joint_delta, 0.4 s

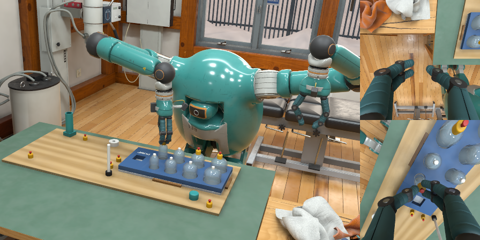R joints 138 57 -91 115 108 -76 47, 436 -46 105, 3 5 -100, 79 61 6, 4, tips 0 -11 144, 12 10 146, -12 11 146. L joints 140 115 -78 113 -65 113 -57, 372 419 243, 1 0 -100, 0 -100 0, 24, tips 0 21 146, 12 -20 147, -12 -20 147. Torso joints 338. Base. Camera 1638 483 690, -87 -34 -36, -39 92 6

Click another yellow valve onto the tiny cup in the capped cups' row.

R490497495504487509505496t500520490i500482492m500482492 L500500500500500500500501t500500500i500500500m500500500 B500500500
